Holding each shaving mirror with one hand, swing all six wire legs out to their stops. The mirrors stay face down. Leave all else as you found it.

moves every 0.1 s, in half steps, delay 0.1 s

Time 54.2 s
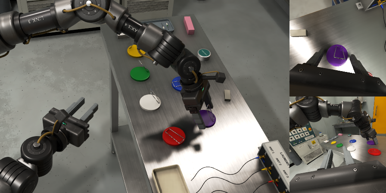C547 R476700427546509589589500454033e406699314 L564732450543589484465500406082e474656482

L471404535498472513500e482458502
L463422562500460519500e482468510
L456454592499452521500
L457480613500450521500
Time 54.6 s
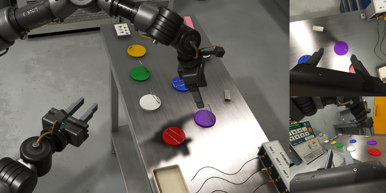C547 R476700427546509589589500454033e406699314 L556717462535593493490496401086e470648485

L456496617502448520500
L457514615504450518500
L464530602505454515500
L479550570504468511500
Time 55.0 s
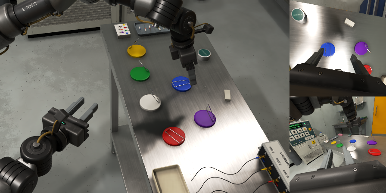C547 R476700427546509589589500454033e406699314 L548719484525597504525498403086e468648492

L493556532504482505500
L501542508503492503500
R499500498
hold
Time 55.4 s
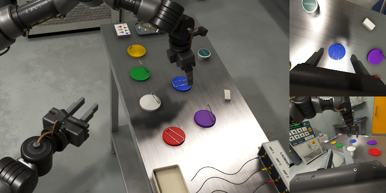C547 R476700427546509589589500454033e406699314 L547727488521597508533500405086e470652493

hold
hold
L500520500
L499540503
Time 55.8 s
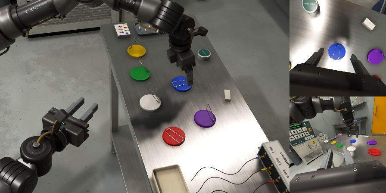C547 R476700427546509589589500454033e406699314 L547728488521597508533500405086e470652493

L499548504
L503540501497502499500
L502530499
L500520500
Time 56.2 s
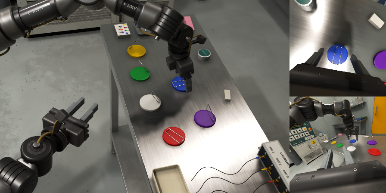C547 R476700427546509589589500454033e406699314 L548736489521597507532500405086e471655495

L500510500
hold
hold
L500500500502500499460
L500500500502500499460
